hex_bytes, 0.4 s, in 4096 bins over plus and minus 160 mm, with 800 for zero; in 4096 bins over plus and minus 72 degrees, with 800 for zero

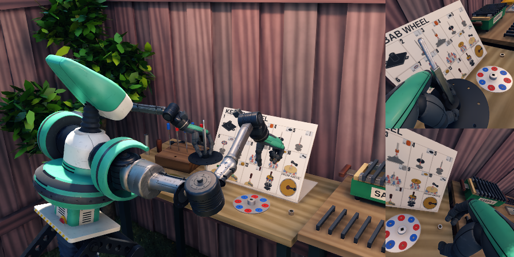R 232 648 1338, -8 99 15, 89 0 46, 41, tips 15 19 124, 23 75 126, 6 75 125, -10 40 66, -22 40 59. L 17 721 1595, 16 93 -34, -92 2 -39, 24, tips 14 -27 124, 23 -66 126, 5 -66 126, -10 -43 56, -22 -42 51. Base. Camera 888, -2 36 93, 100 5 0

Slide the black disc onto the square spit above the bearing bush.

80080080080080080092B8008008008008008008008008008008008008008008006EE810AA080280181DE8D800800800800800800800800800800800800800800800800800800
